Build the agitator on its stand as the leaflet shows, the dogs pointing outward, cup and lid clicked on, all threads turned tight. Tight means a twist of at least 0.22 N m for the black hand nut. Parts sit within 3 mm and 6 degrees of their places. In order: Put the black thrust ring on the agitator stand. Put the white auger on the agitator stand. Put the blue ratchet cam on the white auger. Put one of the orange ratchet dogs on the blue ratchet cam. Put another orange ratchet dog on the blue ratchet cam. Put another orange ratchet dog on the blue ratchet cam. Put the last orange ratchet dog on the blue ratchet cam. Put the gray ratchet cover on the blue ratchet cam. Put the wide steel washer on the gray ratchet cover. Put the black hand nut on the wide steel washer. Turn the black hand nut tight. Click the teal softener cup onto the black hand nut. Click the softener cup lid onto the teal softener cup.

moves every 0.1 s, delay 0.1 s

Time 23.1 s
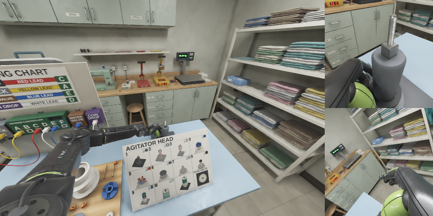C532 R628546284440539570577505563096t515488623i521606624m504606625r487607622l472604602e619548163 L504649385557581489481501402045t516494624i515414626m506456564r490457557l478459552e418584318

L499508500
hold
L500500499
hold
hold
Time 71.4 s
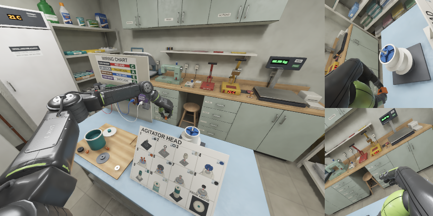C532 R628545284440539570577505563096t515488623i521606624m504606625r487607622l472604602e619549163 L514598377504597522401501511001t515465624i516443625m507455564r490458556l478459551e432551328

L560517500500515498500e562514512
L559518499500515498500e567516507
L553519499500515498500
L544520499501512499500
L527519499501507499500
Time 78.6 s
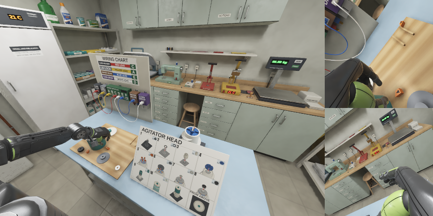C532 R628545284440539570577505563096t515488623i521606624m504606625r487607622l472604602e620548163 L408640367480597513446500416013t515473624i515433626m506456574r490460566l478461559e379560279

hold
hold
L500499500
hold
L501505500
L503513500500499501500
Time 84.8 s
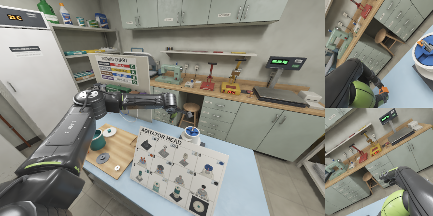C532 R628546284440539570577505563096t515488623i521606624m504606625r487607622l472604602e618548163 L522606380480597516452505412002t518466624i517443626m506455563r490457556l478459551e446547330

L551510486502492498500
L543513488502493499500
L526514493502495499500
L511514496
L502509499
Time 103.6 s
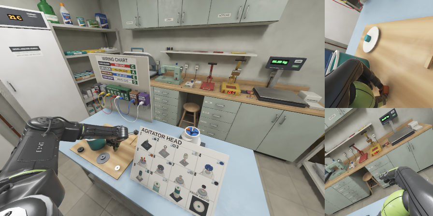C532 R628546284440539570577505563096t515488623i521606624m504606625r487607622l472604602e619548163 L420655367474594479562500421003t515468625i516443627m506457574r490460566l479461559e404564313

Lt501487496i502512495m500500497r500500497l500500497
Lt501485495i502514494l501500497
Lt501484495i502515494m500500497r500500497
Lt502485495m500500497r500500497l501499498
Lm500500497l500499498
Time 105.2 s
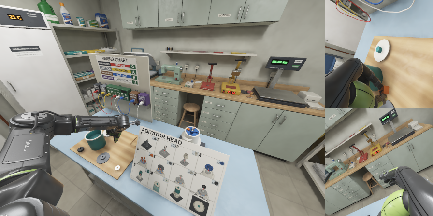C532 R628545284440539570577505563096t515488623i521606624m504606625r487607622l472604602e619548163 L426634371472594481557501418002t515466624i516444625m506455563r490458557l478458551e402557312

L543460524499511500500
L543461523500511500500e528484518
L544461521500511500500
L546463519500511500500
L549465516501512500500
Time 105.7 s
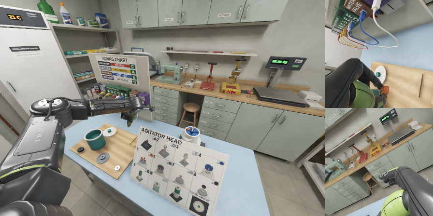C532 R628545284440539570577505563096t515488623i521606624m504606625r487607622l472604602e619548163 L451611385468594487538500407002t515466624i516444625m506455563r490457556l478458551e418548322

L552468513501512500500
L555471509500513500500e538485512
L556475506500514500500
L558478502501514500500
L559482498500514499500
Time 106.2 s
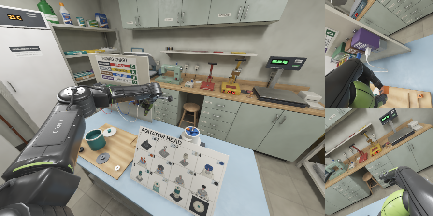C532 R628546284440539570577505563096t515488623i521606624m504606625r487607622l472604602e619548163 L480596391466594495515500401002t515466624i516444625m506455563r490457556l478458551e437542328

L559487494500514499500e538493504
L560492491500514500500e540494502
L560496487501514500500e539498501
L559501483501514499500e537502500
L556507479501514499500e536504499
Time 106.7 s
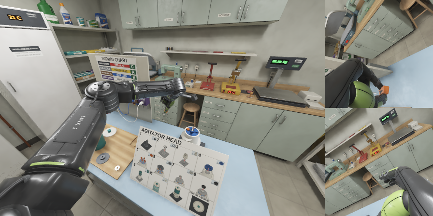C532 R628546283440539570577505563096t515488623i521606624m504606625r487607622l472604602e618548163 L510591388465594503491500400002t515466624i516444625m506455563r490457556l478458551e454540329

L554512476501513500500e535506497
L553515473501513500500e535509496
L551518472501513499500t503485495i502514495e535510495
L547520474500512499500e531511493
L541520477500511499500
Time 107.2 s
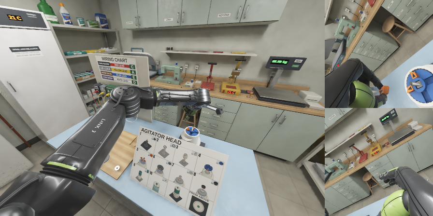C532 R628546283440539570577505563096t515488623i521606624m504606625r487607622l472604602e618548163 L540598376467594513467501406002t515466624i516444626m506455563r490457556l478458551e473543328

L529524483501508500500
L517525489501504499500
L507523495
L501518498
L499510499
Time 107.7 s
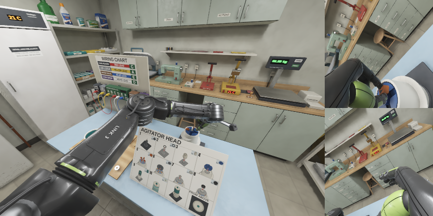C532 R628545284440539570577505563096t515488623i521606624m504606625r487607622l472604602e618548163 L554611368470594517456502410002t516466624i516443626m506455563r490457556l478458551e483550325

hold
hold
hold
hold
L498498500
L497498500
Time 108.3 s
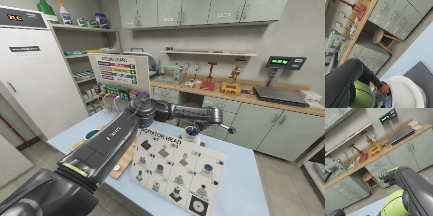C532 R628545284440539570577505563096t515488623i521606624m504606625r487607622l472604602e618548163 L554614368470594517456502410002t516466624i516443626m506455563r490457556l478458551e483552325

hold
hold
hold
L498499499500501500500
L496500500500503500500
L495500501501504499500
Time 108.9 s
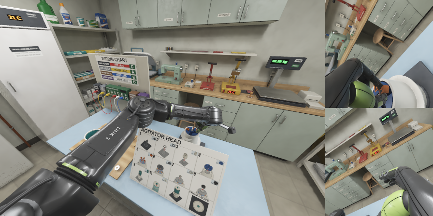C532 R628545284440539570577505563096t515488623i521606624m504606625r487607622l472604602e618548163 L554614368470594517455502411002t516466624i516443626m506455563r490457556l478458551e482552326

L495500501501504499500
L496501500501503499500
L497502500
L498503500
L499502500
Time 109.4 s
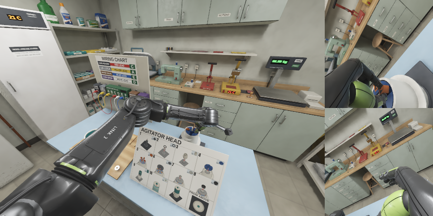C532 R628545284440539570577505563096t515488623i521606624m504606625r487607622l472604602e618548163 L553615369472594520451504413002t516466624i516443626m506455563r490457556l478458551e479552327

L499501499
hold
L498500499
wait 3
Lt501489497i502512496
Lt501496499i501504499
Lt500501500i500499500
Lt500503500i499497500
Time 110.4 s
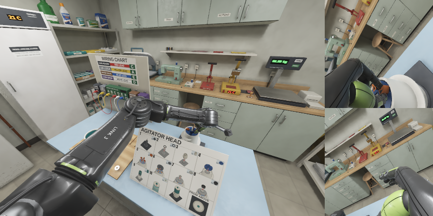C532 R628545284440539570577505563096t515488623i521606624m504606625r487607622l472604602e618548163 L553616369472594520451504413002t515466624i516443626m506455563r490457556l478458551e479553327

Lt500505500i499495500
Lt500507500i499491499m500502503r500500503l500502504
Lt500503500i500494499m500503505r500501504l500501503
Lm500500506r500502507l501502505
Lt500498500m500500504r500501504l500500503
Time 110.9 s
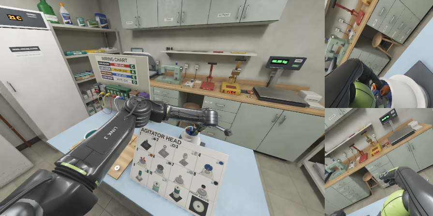C532 R628545284440539570577505563096t515488623i521606624m504606625r487607622l472604602e618548163 L553616369472594520451504413012t515473624i515435625m506457566r490458558l478459554e479553327

Lt500499500r499500503l500500503
Lm500500502r500500502l500500502
Lm500500502r500500502
Lm500500502r500500502
L498497500m500500502r500500502l500500501
L498488500m500500502r500501501e500491499
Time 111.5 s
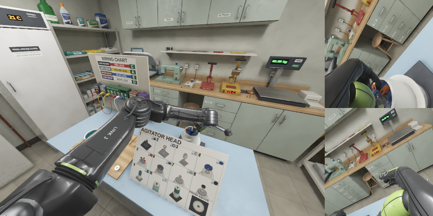C532 R628545284440539570577505563096t515488623i521606624m504606625r487607622l472604602e618548163 L553616369472594520451504413011t515472624i516434625m506457571r490459565l478460558e479553327

L495478502r500501501
L484468509498499497500m500499502l501501501
L470466517496497494500t500501500i500499500
L455473527494495492500e454489508
L445484532493493490500e448496507
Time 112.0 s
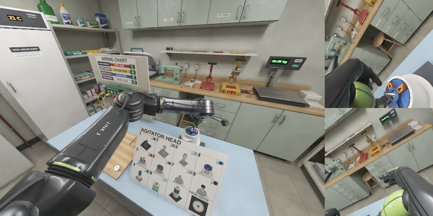C532 R628546284440539570577505563096t515488623i521606624m504606625r487607622l472604602e618548163 L544603374477596516454503411012t515472624i516433625m507457574r490460566l479461560e466546330

L439491532493493489500e445502505
L438495529493493489500e445506501
L437497525494493488500e443507496
L436501520495493488500
L433503516496493487500
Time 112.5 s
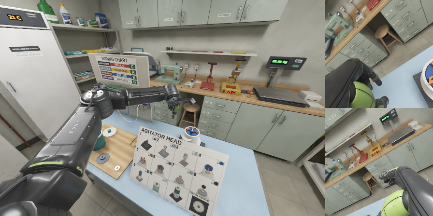C532 R628546283440539570577505563096t515488623i521606624m504606625r487607622l472604602e618548162 L517600388494600503465500406013t515473624i516433625m507456574r490460566l479461560e442547330

L432506512496493487500
L432508507497493488500e448511479
L433511502497493488500e448511473
L435514498497492486500e452513470
L439519495497492486500e457512468
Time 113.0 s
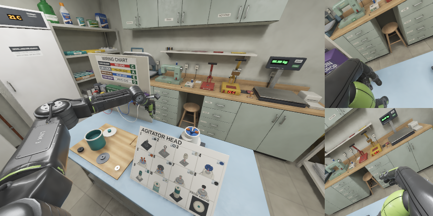C532 R628546284440539570577505563096t515488623i521606624m504606625r487607622l472604602e619548162 L480605393520598496479501402013t515473624i516433625m507456574r490460566l479461560e407556316

L452523493497493488500
L466525495498495491500
L478528497
L485529498500499499500
L489529498
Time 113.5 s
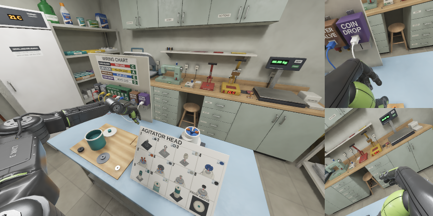C532 R628546284440539570577505563096t515488623i521606624m504606625r487607622l472604602e619548163 L461617391536593495488500401013t515473624i516433625m507456574r490460566l479461560e397560308

L491529498
L493530498
L496531498
L497531499
L498530499
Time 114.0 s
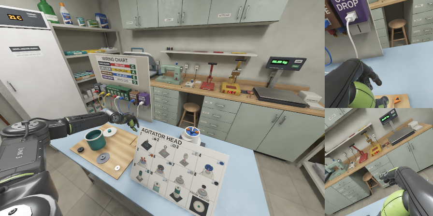C532 R628546284440539570577505563096t515488623i521606624m504606625r487607622l472604602e619548163 L456635390536593495488500401013t515473624i516433625m507456574r490460566l479461560e398565308

L499526499e507506506
L500520499
L500510499
hold
hold
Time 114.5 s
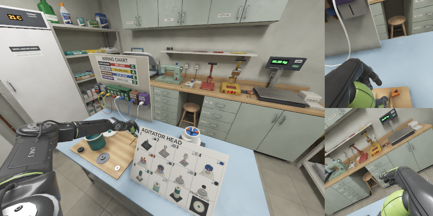C532 R628546284440539570577505563096t515488623i521606624m504606625r487607622l472604602e619548163 L456646390536593496488500401013t515473624i516433625m507456574r490460566l479461560e400568310

hold
hold
L499499500
L504502500
L512507498
L517513497
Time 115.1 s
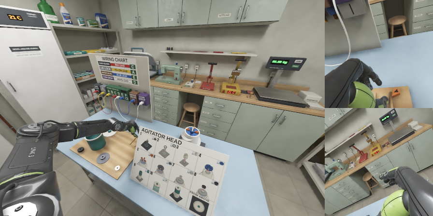C532 R628546284440539570577505563096t515488623i521606624m504606625r487607622l472604602e619548163 L457646390536593496488500401013t515473624i516433625m507456574r490460566l479461560e401568310

L517515498
L512516499
L507514499
L502509499
L499504499
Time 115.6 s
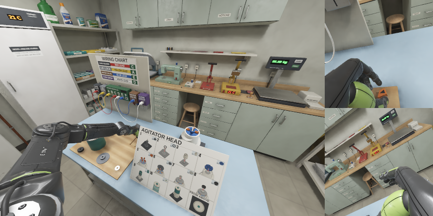C532 R628546284440539570577505563096t515488623i521606624m504606625r487607622l472604602e619548163 L464655389535593495488500401013t515473624i516433625m507456574r490460566l479461560e406572314

L499500499
hold
hold
Lt500495500i500504500
hold
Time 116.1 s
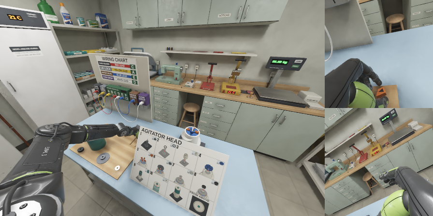C532 R628546284440539570577505563096t515488623i521606624m504606625r487607622l472604602e619548163 L464656389535593496488500401012t515472624i516434625m507456574r490460566l479461560e406572314

hold
Lt500496500i500504500
Lt500496500i500504500
Lt500496500i500504500
Lt499496500i500504500
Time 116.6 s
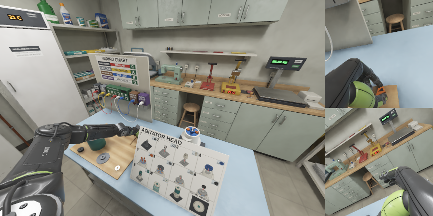C532 R628546284440539570577505563096t515488623i521606624m504606625r487607622l472604602e619548163 L464656389535593496488500401003t515466624i516439625m507456574r490460566l479461560e406572314

Lt500498499i500502499
Lt500493497i501507497m500500498r500499498l500500498
Lt501487495i502512495m500500497r500500497
Li502513496m500500497r500500497l501500497
Lt501487496i502512496m500500497r500500497
Lm500500497r500500497l501499497
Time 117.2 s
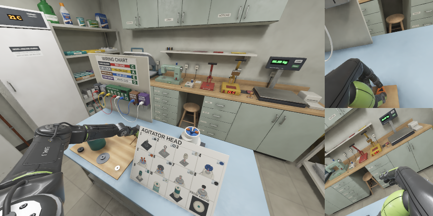C532 R628546284440539570577505563096t515488623i521606624m504606625r487607622l472604602e619548163 L464656389535593496488500401000t515464624i516441625m507456572r490460564l479461557e406572314

Lm500500497r500500497
Lm500500497r500500497l500500498
Lm500500497r500500497l500500498
hold
Lm500500497r500499498l500499498
L500499500
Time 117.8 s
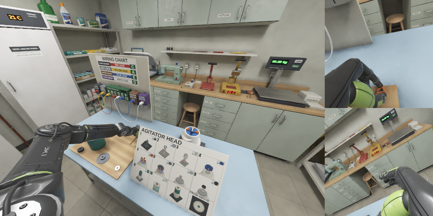C532 R628546284440539570577505563096t515488623i521606624m504606625r487607622l472604602e619548163 L464656389535593496488500401001t515464624i516441625m507456565r490460558l479460552e406572314

hold
L500499499m500499498r499499499l500499499
hold
L500498499
L500491499r500499499
L499481499
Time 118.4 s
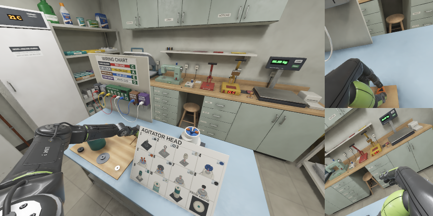C532 R628546284440539570577505563096t515488623i521606624m504606625r487607622l472604602e619548163 L464655389535593496488500401001t515464624i516441625m507455563r490459557l478458551e406572314

L499470499
L500460499e490483495
L500448499e488479493
L501440499
L507437501
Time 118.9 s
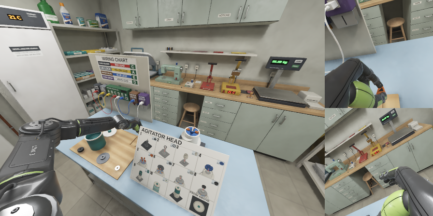C532 R628546284440539570577505563096t515488623i521606624m504606625r487607622l472604602e619548163 L464635389535593496488500401001t515464624i516441625m507455563r490458556l478458551e400563310

L515439505
L528447510500499500500
L541455514500498500500
L550466516500497500500e536487527
L556473515500496500500e541486527
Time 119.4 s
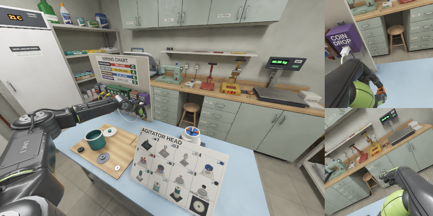C532 R628546284440539570577505563096t515488623i521606624m504606625r487607622l472604602e619548163 L476609394536593497490500401001t515464624i516441625m507455563r490458556l478458551e405558315

L559480509500492501500
L561485500500487501500
L561489490500481500500
L560493482500476501500t503487496r500499500e557489517
L556499474500473501500e560490513
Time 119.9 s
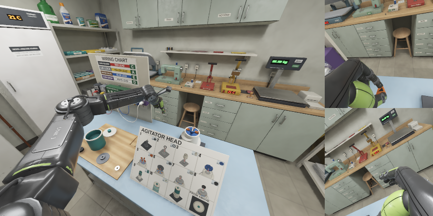C532 R628546283440539570577505563096t515488623i521606624m504606625r487607622l472604602e619548162 L507599397535594503510500400001t515464624i516441625m507455563r490458556l478458551e429553327

L551504469500472501500e562493508
L542508465500471501500
L535510463500470501500
L530514460499470501500
L527516459499470501500
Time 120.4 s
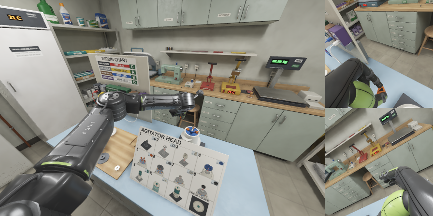C532 R628546283440539570577505563096t515488623i521606624m504606625r487607622l472604602e618548163 L532601382526594520558501418001t516464624i516441625m507455563r490457556l478458551e460550331

L523519461499472502500
L519519468499476502500e549514484
Re501500502 L511518480499485501500e531511488
L504515491500494500500
L499510497
